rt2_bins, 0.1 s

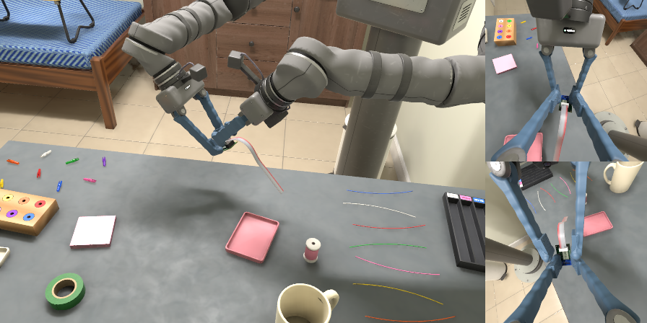R 652 -76 120, -21 59 -78, 97 24 -8, 19. L 648 -58 158, 10 -63 -77, -99 -17 1, 30. Camera 1134 410 629, -59 -51 -63, -67 74 3

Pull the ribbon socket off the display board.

0 128 128 128 128 128 128 255 128 127 128 128 128 128 192
